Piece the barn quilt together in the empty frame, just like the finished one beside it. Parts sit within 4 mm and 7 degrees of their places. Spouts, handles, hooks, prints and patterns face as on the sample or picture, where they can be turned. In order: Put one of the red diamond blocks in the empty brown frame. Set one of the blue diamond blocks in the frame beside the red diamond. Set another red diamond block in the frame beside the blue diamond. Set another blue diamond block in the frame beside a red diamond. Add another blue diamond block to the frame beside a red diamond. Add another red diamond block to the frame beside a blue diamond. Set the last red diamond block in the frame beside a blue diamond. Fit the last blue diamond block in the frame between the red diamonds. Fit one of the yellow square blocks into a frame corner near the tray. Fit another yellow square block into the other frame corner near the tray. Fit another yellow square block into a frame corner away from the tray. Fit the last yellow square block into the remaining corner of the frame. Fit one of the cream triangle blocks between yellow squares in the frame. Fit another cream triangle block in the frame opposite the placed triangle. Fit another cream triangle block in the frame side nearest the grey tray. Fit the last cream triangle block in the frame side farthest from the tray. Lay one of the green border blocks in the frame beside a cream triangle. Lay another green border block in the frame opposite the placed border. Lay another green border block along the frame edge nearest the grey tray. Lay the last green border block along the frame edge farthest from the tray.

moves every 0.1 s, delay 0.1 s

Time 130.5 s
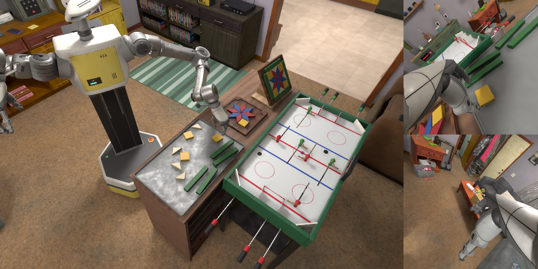C550 R316672416500600500505500400104t509490633i525612635m507613635r489613631e230635458 L523764477500600500435500576034t513484634i516414636m507453580r490457571e495716584

L497513499
L499506501
hold
hold
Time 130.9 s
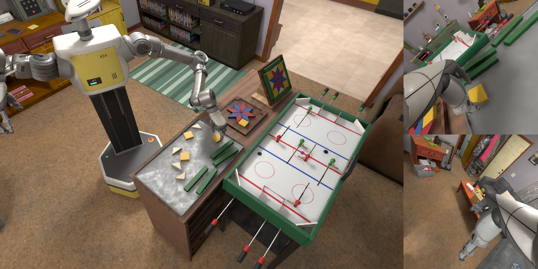C550 R317672416500600500505500400104t509490633i525612635m507613635r489613631e230635458 L522769476501600499435501576034t513484634i516414636m507453580r490457571e494719584

hold
L500503501t500501500i500498500
L500508501
L500511501
L499511500t500501500
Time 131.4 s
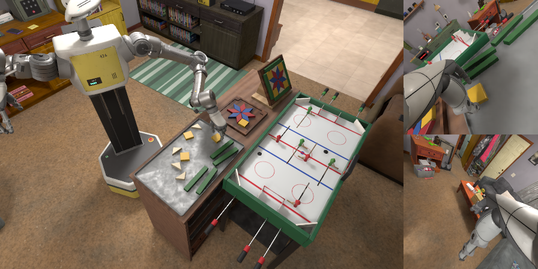C550 R317672416500600500505500400104t509490633i525612635m507613635r489613631e230635458 L522771476500600499435501576036t513485634i516413636m507453580r490457571e493720584

L499509500
L500507501
L500503501
hold
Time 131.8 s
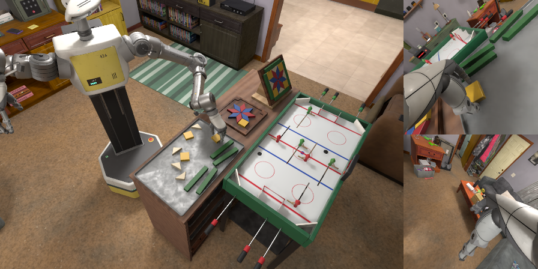C550 R317672416500600500505500400104t509490633i525612635m507613635r489613631e230635458 L522775476500600499435501576036t513485634i516413636m507453580r490457571e492722584

hold
Li500502500
Lt501496500i500505500
hold
Li500505500
Lt501498500i500505500
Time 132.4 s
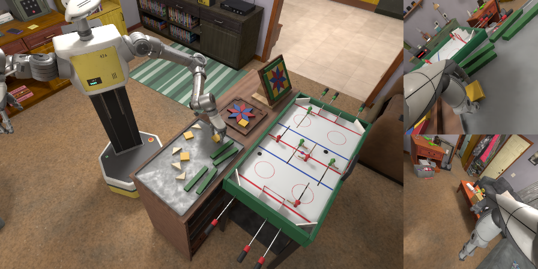C550 R317672416500600500505500400104t509490633i525612635m507613635r489613631e230635458 L522775476501600499435501576031t513482634i516418636m507453580r490457571e492722584

Lt500498500i500502500
Lt500498500i500503500
Lt500494500i501507499m500500497r500500497
hold
Lt500492499i500509499m500500496r500500497
